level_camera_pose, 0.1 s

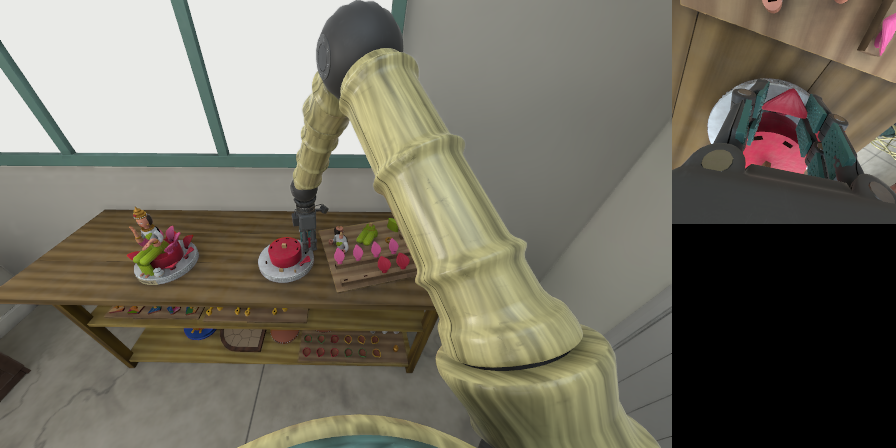R -105 618 686, -1 100 -1, 26 -1 -97, 45. Base. Head -19 38. Camera 701, 0 61 79, 100 0 0
R474655421499600499526499403045 B500500500 E500500

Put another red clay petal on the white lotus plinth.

R473656421497600499525500403035
